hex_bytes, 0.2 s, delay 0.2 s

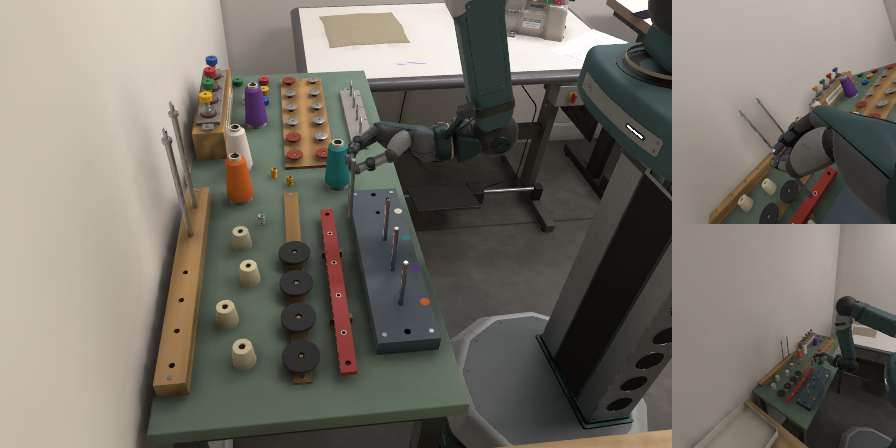R 34 505 707, -75 22 -63, -65 -1 76, 3, tips 15 37 124, 21 56 124, 5 54 121. Base. Camera 1513, 0 67 74, 100 0 0

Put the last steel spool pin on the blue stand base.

70F83671D7957EC80CFFF800800800800800800800800800800800800
